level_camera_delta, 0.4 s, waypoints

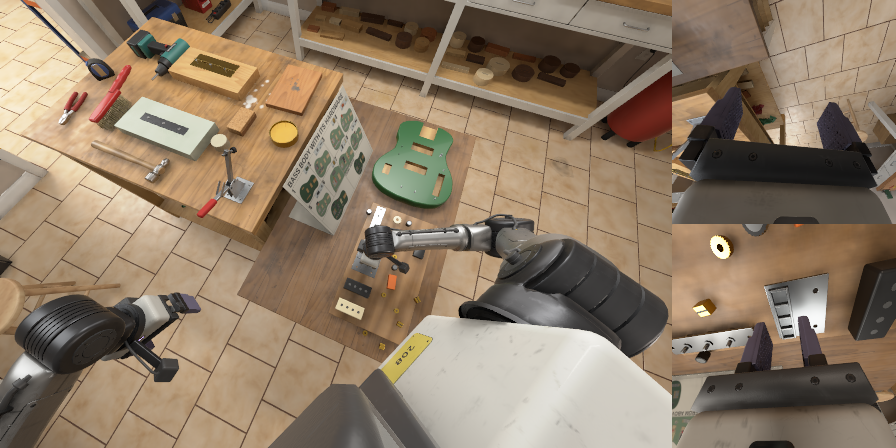R 115 747 159, 0 100 0, -39 0 -92, 34. L -338 494 -31, 0 100 0, -75 0 -66, 94. Base. Camera 809, 0 94 34, 100 0 0

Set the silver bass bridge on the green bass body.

R500532500500499500500 L500500500 B500500500
